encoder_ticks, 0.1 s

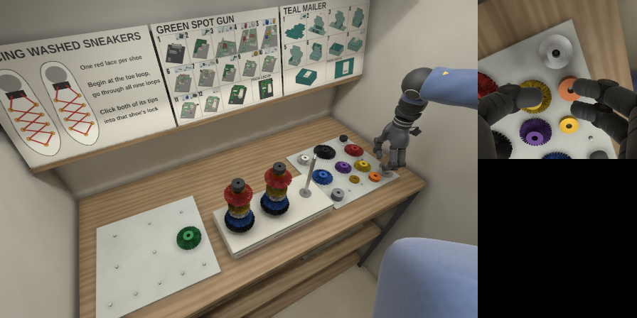R joints 129 33 -135 93 -69 32 -47, 823 -307 876, -2 0 -100, -98 -17 2, 33, tips 0 -28 159, 15 27 160, -15 27 160. Torso joints 447. Base. Camera 65 141 1542, 72 13 -68, 15 -99 -2
3518,2424,517,3105,1263,2408,1508,33,0,-28,159,15,27,160,-15,27,160,447,0,0,2048

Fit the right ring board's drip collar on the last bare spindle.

3497,2423,521,3068,1261,2398,1474,33,0,-28,158,15,27,160,-15,28,160,447,0,0,2048
